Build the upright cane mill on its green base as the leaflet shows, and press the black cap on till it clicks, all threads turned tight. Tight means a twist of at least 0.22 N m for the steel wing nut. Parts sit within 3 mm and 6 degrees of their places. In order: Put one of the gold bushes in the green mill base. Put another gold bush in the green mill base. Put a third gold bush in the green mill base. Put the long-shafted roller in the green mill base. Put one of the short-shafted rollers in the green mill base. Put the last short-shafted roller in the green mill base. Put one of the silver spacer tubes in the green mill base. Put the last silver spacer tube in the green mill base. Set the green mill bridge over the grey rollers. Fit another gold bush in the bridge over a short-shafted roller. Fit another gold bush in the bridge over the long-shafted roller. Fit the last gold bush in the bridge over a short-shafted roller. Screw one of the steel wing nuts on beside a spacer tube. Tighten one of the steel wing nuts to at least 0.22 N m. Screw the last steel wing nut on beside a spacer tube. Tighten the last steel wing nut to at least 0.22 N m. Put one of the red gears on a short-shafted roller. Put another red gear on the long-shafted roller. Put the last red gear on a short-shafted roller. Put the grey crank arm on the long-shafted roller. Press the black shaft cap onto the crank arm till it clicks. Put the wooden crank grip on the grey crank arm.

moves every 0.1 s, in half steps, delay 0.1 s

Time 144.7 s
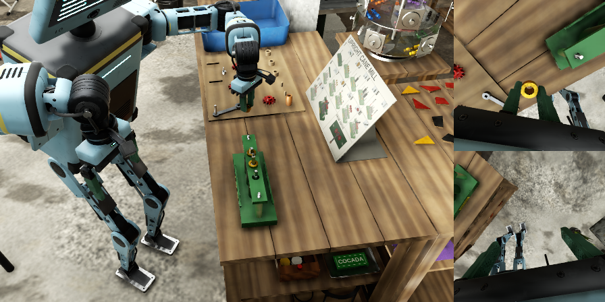C545 R430657390501600500452500412110e353596383 L507709507500600501434501425028e495662580

L507472395e524484396
L506472394
L506470394
L504472395
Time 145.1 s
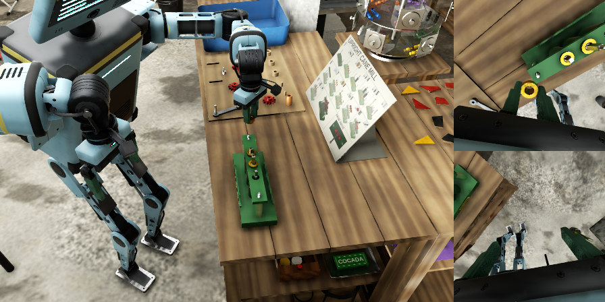C545 R430657390501600500452500412110e353595383 L508703484500600501434501425028e499658557

L505474396
L504484395
L501496394
L500516396
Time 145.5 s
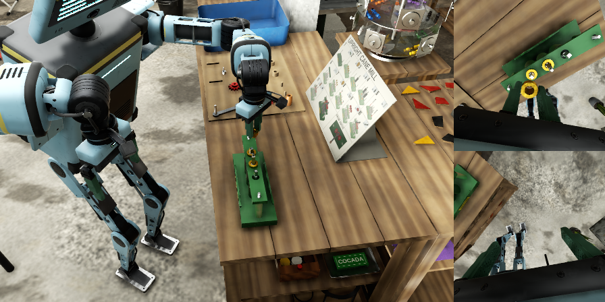C545 R430657390501600500452500412110e353595383 L509699461500600501434501425028e497655533

L500534405
L500546429
L500542453
L502524477
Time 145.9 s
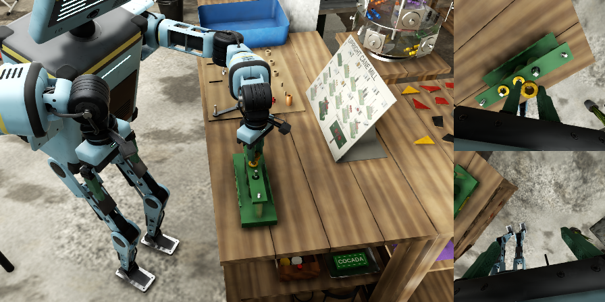C545 R430657389501600500452500412110e353595383 L509706443500600501434501425028e490657517

L501508493
hold
hold
L501516502
